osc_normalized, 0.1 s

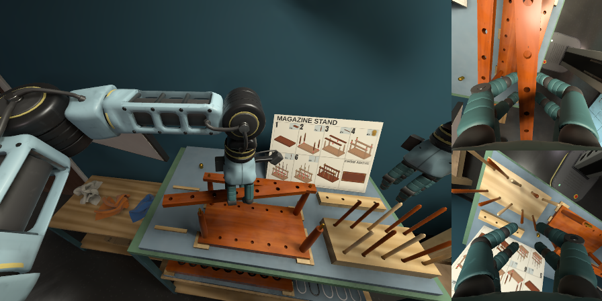R 431 -372 1086, 0 0 -100, -49 87 0, 27, tips 19 -21 131, 19 22 131, -19 21 131, -19 -21 131. L 384 15 1063, 1 1 -100, -97 -23 -1, 21, tips 19 19 129, 19 -18 130, -19 -18 130, -19 19 130. Base. Head 7 41. Camera 137 10 1418, 75 10 -66, 13 -99 0

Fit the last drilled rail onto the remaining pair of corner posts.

[0.001, -0.003, -0.001, 0.000, 0.000, 0.000, 0.52, 0.000, 0.000, 0.000, 0.000, 0.000, 0.000, 0.000, 0.000, 0.000, 0.000, 0.000, 0.000, -0.025, -0.081, -0.058, 0.001, -0.002, -0.058, 0.89, 0.000, 0.000, 0.000, 0.000, 0.000, 0.000, 0.000, 0.000, 0.000, 0.000, 0.000, 0.000, 0.000, 0.000, 0.000, 0.000, 0.000]
